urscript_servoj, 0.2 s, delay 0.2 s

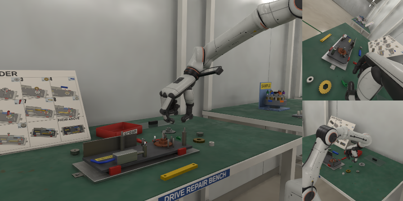R joints -20 25 90 20 77 -121, 553 323 63, 0 1 -100, -19 98 1, 17, tips 24 40 155, 25 94 156, 9 62 105, -14 57 89, -30 56 80. Torso joints 367. Camera -282 726 259, 94 -33 -12, -33 -94 0
servoj([-0.3447, 0.4324, 1.5759, 0.3454, 1.3419, -2.1176])
rq_move(223)
set_thumb([0.024, 0.040, 0.155])
set_index([0.025, 0.094, 0.156])
set_middle([0.009, 0.062, 0.105])
set_ring([-0.014, 0.057, 0.089])
set_little([-0.030, 0.056, 0.080])
set_torso([0.367])

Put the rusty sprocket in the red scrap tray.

servoj([-0.4749, 0.2883, 1.7076, 0.4015, 1.1895, -1.8824])
rq_move(222)
set_thumb([0.025, 0.039, 0.155])
set_middle([0.008, 0.062, 0.105])
set_ring([-0.014, 0.057, 0.093])
set_little([-0.031, 0.056, 0.083])
